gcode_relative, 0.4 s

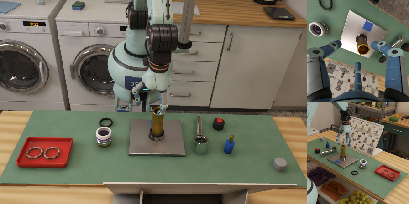R 438 46 178, -8 -4 -100, 9 99 -5, 76, tips 0 -53 147, 38 22 147, -37 21 146. Base. Camera 1176 -7 764, -79 5 -62, 3 100 5

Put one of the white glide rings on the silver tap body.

G91 G1 X13.3 Y-82.2 Z-21.9 A0.2 B-2.1 C-10.2 S60.0
M100 (thumb) 0.0 6.0 0.0
M100 (index) -6.2 -4.1 -0.9
M100 (middle) 9.9 -4.4 -0.9
